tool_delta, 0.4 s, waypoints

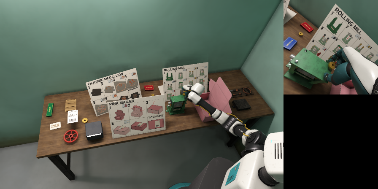R 376 1139 929, -1 100 1, -22 -2 98, 20, tips 16 25 125, 16 77 126, 7 44 74, -10 40 66, -21 40 59. Base. Camera 1319, 3 77 63, 100 -3 0

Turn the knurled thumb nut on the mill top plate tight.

R505532502501499501495t499500500i499491499m500500500r500500500l500500500 B500500498
